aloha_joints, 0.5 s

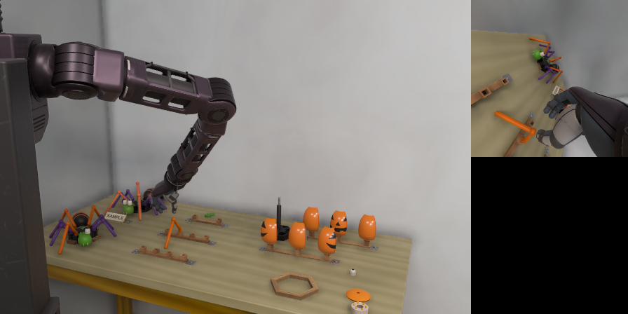R joints 65 65 -115 93 -9 -2 43, 457 -288 113, 39 -18 -90, 41 91 0, 27, tips 12 19 104, 20 59 105, 5 59 105, -9 34 56, -18 33 50. Torso joints 840. Base. Camera -887 -440 611, 97 -4 -24, -4 -100 0
[1.128, 1.139, -2.000, 1.618, -0.153, -0.027, 0.756, 0.34, 0.012, 0.019, 0.104, 0.020, 0.059, 0.105, 0.005, 0.059, 0.105, -0.009, 0.034, 0.056, -0.018, 0.033, 0.050, 0.840, 0.000, 0.000, 0.000]

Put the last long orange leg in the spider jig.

[0.997, 1.135, -1.863, 1.551, -0.180, 0.003, 0.733, 0.34, 0.012, 0.019, 0.104, 0.020, 0.060, 0.105, 0.005, 0.060, 0.105, -0.009, 0.034, 0.056, -0.018, 0.032, 0.050, 0.840, 0.000, 0.000, 0.000]
